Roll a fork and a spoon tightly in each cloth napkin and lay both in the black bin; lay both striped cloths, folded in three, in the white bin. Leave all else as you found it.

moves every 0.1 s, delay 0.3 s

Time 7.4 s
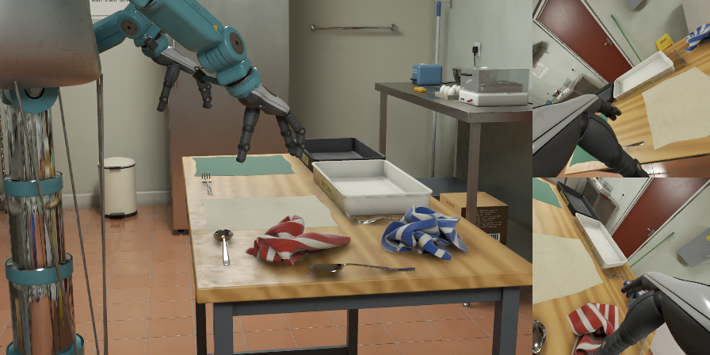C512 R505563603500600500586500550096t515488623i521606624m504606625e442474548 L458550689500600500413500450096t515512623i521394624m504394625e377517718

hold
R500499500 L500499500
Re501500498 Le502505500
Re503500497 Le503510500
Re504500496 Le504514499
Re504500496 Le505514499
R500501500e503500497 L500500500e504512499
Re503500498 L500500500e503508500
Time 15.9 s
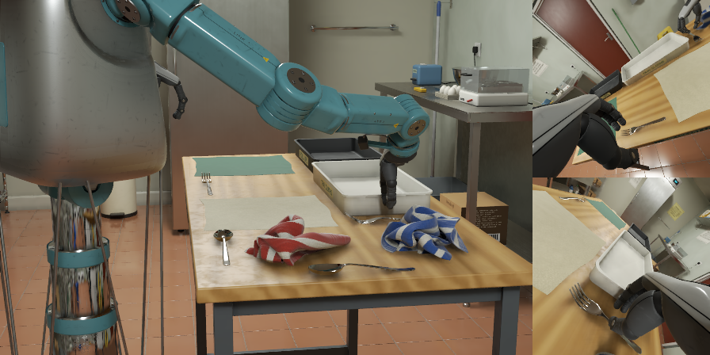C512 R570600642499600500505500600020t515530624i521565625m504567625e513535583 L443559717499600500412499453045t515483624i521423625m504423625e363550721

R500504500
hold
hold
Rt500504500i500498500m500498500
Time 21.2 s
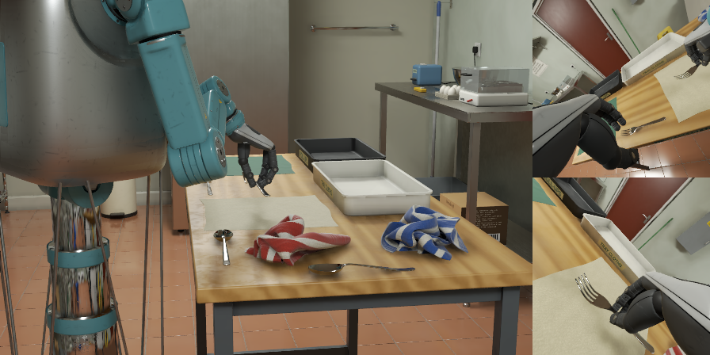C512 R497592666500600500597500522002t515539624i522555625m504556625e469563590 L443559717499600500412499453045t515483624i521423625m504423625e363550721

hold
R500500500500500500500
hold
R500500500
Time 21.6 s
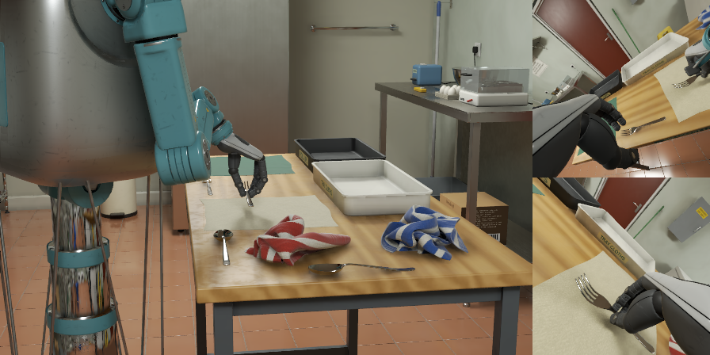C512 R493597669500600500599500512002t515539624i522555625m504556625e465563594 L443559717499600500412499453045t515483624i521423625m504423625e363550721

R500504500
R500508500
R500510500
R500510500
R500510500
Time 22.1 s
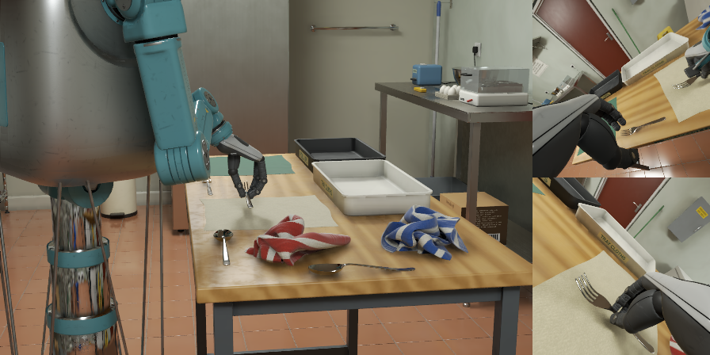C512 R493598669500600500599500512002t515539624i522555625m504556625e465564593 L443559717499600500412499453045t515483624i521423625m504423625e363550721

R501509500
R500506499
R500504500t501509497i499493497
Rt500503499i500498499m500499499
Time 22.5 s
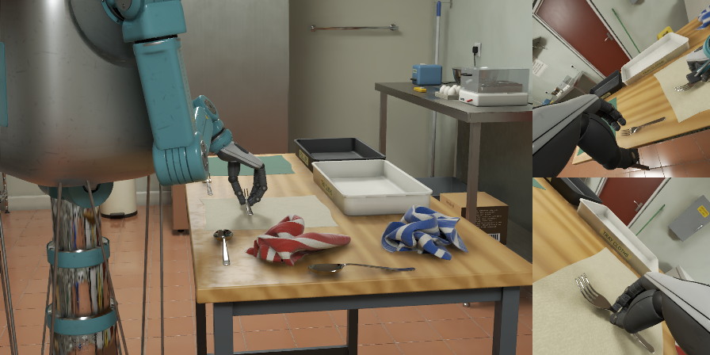C512 R493602669500600500599500512002t515539624i522555625m504556625e465564593 L443559717499600500412499453045t515483624i521423625m504423625e363550721

R500501500t500499500i500501500m500501500
Rt500499500i500501500m500502500
Rt500499500i500502500m500502500
Rt500498500i500502500m500503500
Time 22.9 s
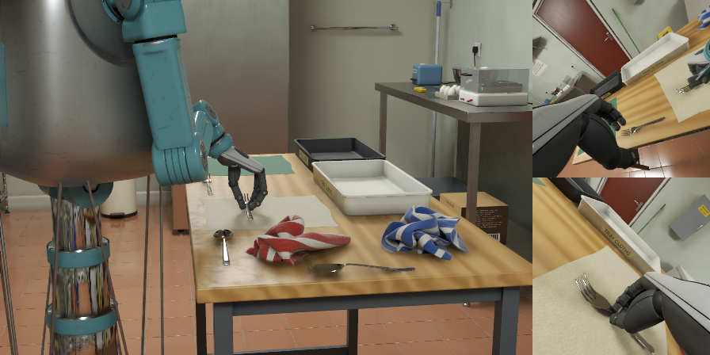C512 R493604669500600500599500512003t515538624i522556625m504556625e464564593 L443559717499600500412499453045t515483624i521423625m504423625e363550721

Rt500494500i500506500m500505500
Rt500492500i500507500m500506500
Rt500494500m500505500
hold
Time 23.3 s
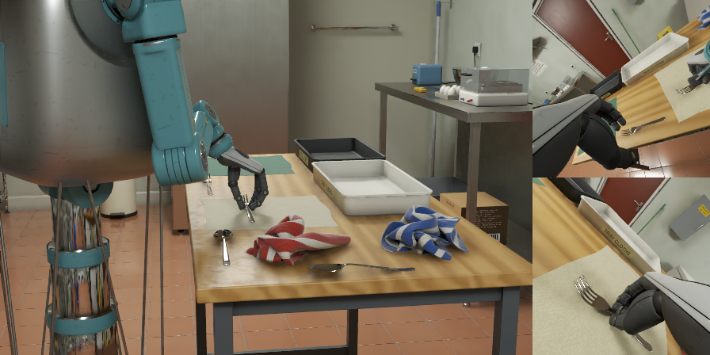C512 R493604669500600500599500512008t515536624i522558625m504560625e464564592 L443559717499600500412499453045t515483624i521423625m504423625e363550721

hold
hold
hold
hold
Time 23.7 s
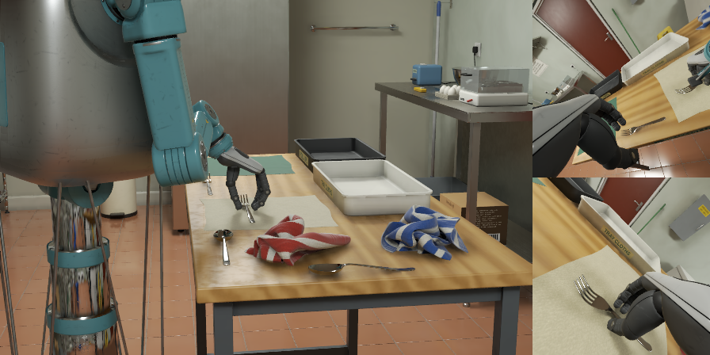C512 R493604669500600500599500512021t515529624i522565625m504565625e464564592 L443559717499600500412499453045t515483624i521423625m504423625e363550721

R500492500
R500484500
R500480501e505499504
R501479499500499500500t500498500i500503500m500502500
R505473490500494500500
R510468480500488500500t500498500
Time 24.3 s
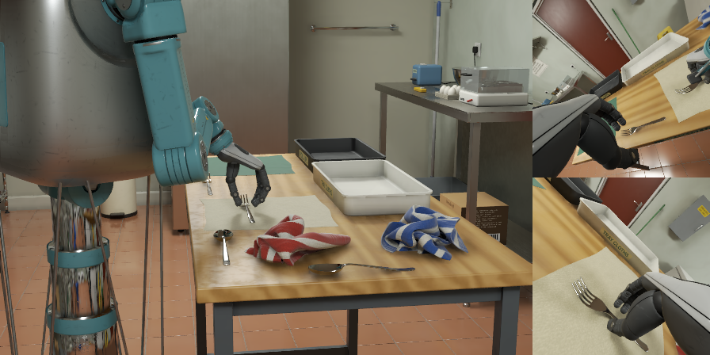C512 R493600669500600500599500512021t515529624i522565625m504565625e465564593 L443559717499600500412499453045t515483624i521423625m504423625e363550721

R514469471500484500500
R517473465500483500500
R519477461499483500500e528486452
R521481459499483500500e529480447
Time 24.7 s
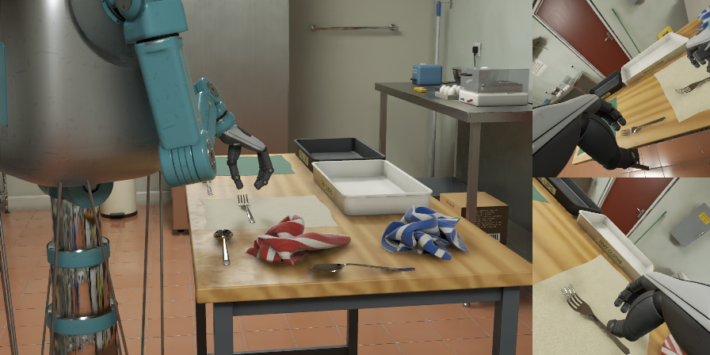C512 R496588663500600501597500524025t515527624i522568625m504567625e472563585 L443559717499600500412499453045t515483624i521423625m504423625e363550721

R522484457500483500500e527473441
R522485456500482500500e524464436
R521487455500482500500e521451433
R521490455500483501500
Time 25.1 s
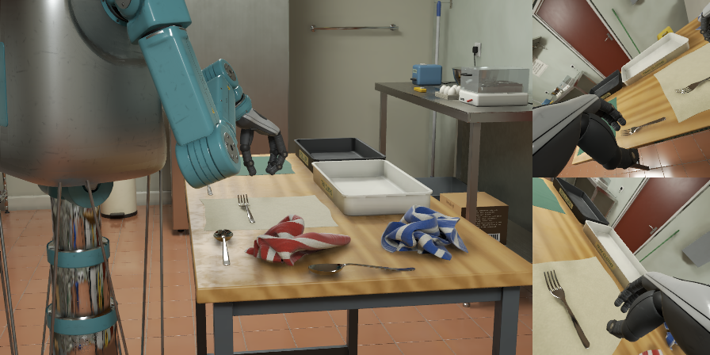C512 R504578646500600500588500547026t515527624i522568625m504567625e483554562 L443559717499600500412499453045t515483624i521423625m504423625e363550721

R520492457500484501500
R519493460500484500500e499439452
R519495461500484500500e481459463
R521496458500483500500e471472470
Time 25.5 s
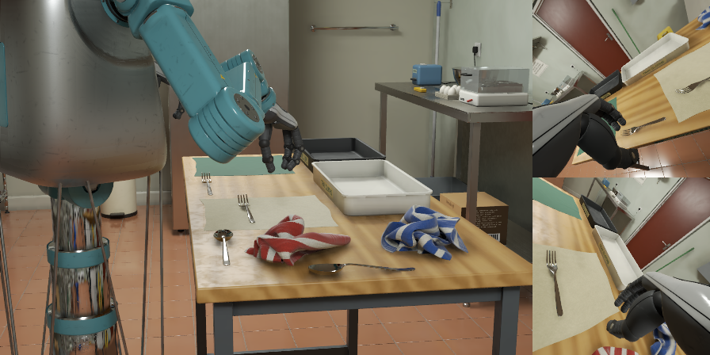C512 R513573627500600500573500568026t515527624i522568625m504567625e490530534 L443559717499600500412499453045t515483624i521423625m504423625e363550721

R523497455499483500500e470482477
R524499454499483499500e470495485
R523501455500484499500e472509493
R521502457500484500500e479518501
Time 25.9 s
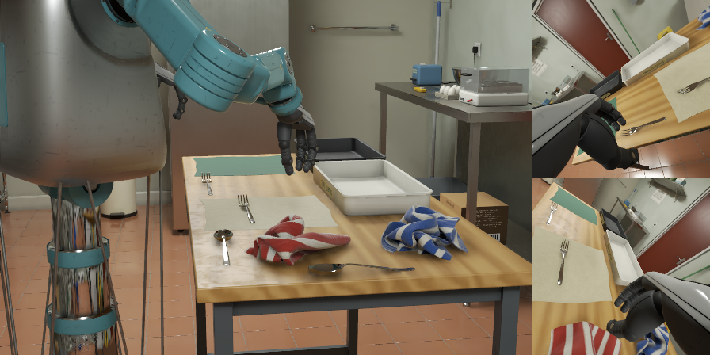C512 R521571610499600500554500584026t515527624i522568625m504567625e480516521 L443559717499600500412499453045t515483624i521423625m504423625e363550721

R519505459500483500500e489515504
R518507461500483500500e500505503
R518510462499484500500
R518511465499485499500
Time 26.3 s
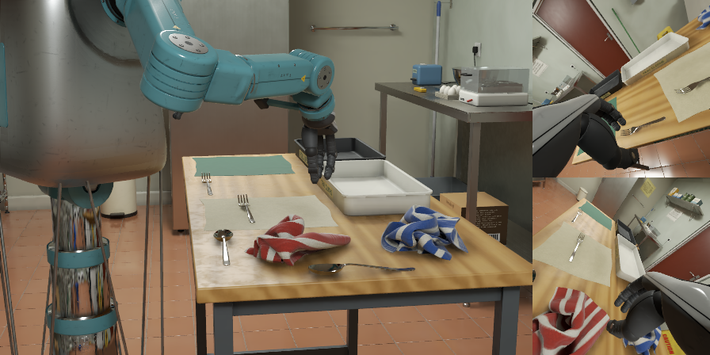C512 R530572591500600500533500594026t515527624i522568625m504567625e471521521 L443559717499600500412499453045t515483624i521423625m504423625e363550721

R516514468500486499500
R514517470500487500500
R512520474499488500500
R511522479499488500500
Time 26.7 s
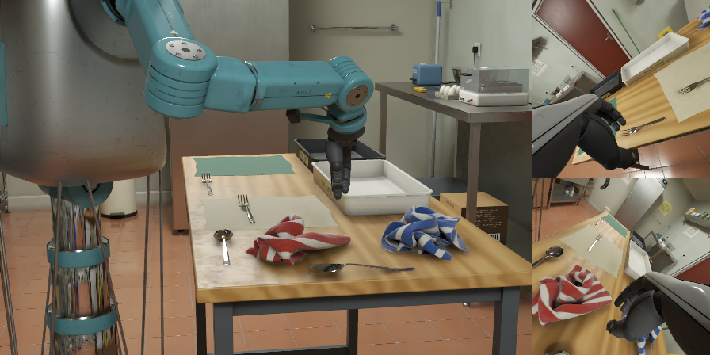C512 R537576575500600501511499599026t515527624i522568625m504567625e474521522 L443559717499600500412499453045t515483624i521423625m504423625e363550721

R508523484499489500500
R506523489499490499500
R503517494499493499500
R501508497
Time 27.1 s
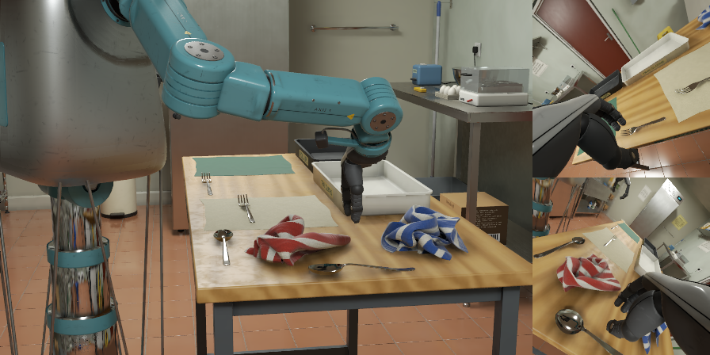C512 R542585565499600501493499600026t515527624i522568625m504567625e482522525 L443559717499600500412499453045t515483624i521423625m504423625e363550721

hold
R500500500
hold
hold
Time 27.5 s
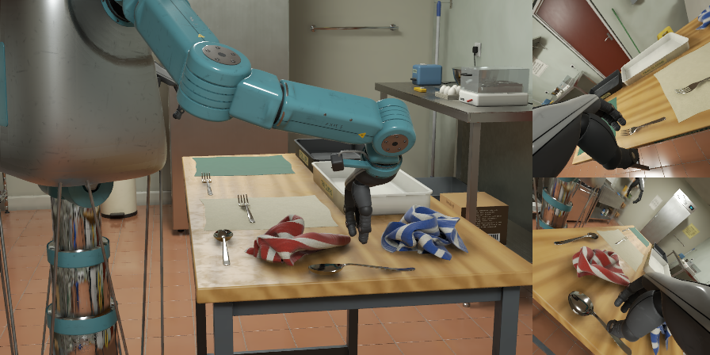C512 R543591562500600500485500599026t515527624i522568625m504567625e484523527 L443559717499600500412499453045t515483624i521423625m504423625e363550721

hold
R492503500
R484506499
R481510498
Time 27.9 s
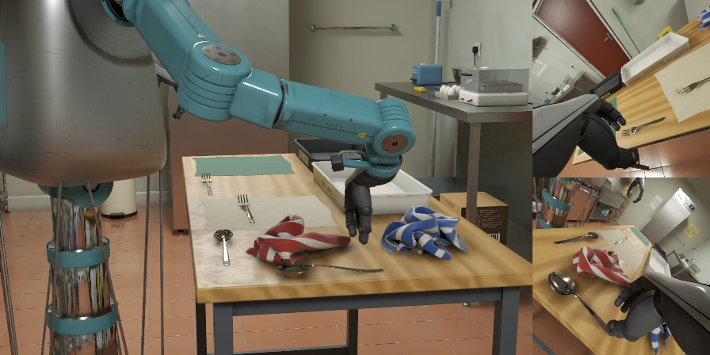C512 R543590562500600500485500599026t515527624i522568625m504567625e484523527 L443559717499600500412499453045t515483624i521423625m504423625e363550721

R482513499e486503495
R486516499500501500500e490505498
R489518500e493507501
R493518500e497507503
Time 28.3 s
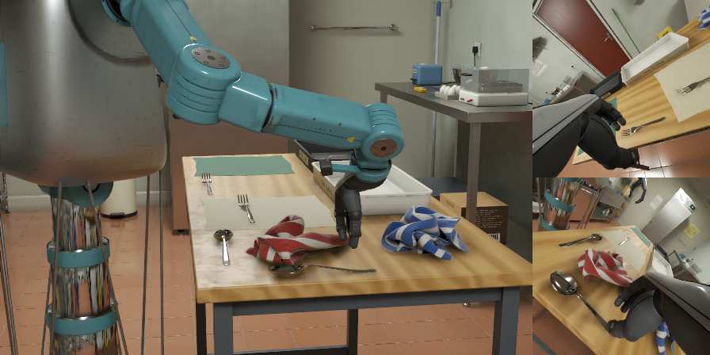C512 R537594562500600500486500599026t515527624i522568625m504567625e478524525 L443559717499600500412499453045t515483624i521423625m504423625e363550721

R496517500
R499512500
R500508499
hold
